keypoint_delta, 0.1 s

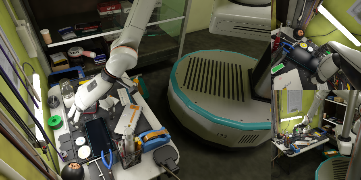R -159 564 408, -2 100 -1, -92 -2 -39, 101, tips 21 5 176, 33 128 178, 9 128 178, -14 57 94, -30 56 85. Camera 899, -1 70 72, 100 1 0

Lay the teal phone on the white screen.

R501507500495501497503500501t500502500i500497500m500497500r500500501l500500500
